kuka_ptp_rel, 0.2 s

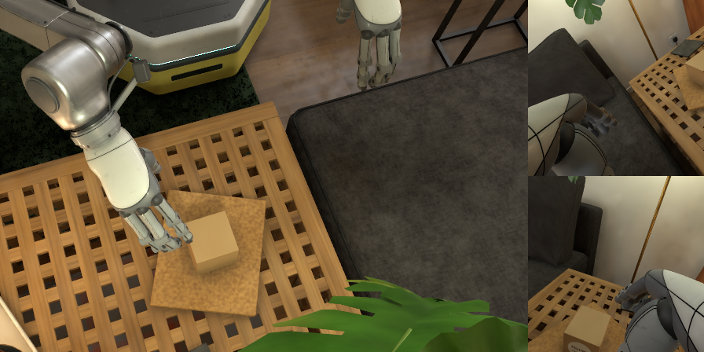R joints 43 38 -39 85 41 -53 52, 790 -201 157, 8 37 -93, 100 -3 8, 104, tips 9 -10 133, 25 112 135, 7 113 135, -11 113 131. L joints 55 46 -60 115 35 -85 75, 660 134 221, 0 0 -100, -100 0 0, 104, tips 9 10 133, 25 -112 135, 6 -113 135, -11 -113 131. Torso joints 464. Camera 1103 -248 973, -34 21 -91, 34 94 9

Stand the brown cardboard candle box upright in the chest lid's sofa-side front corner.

R: PTP_REL {A1 2.06, A2 -3.19, A3 -0.78, A4 -8.15, A5 2.77, A6 6.99, A7 -1.66}
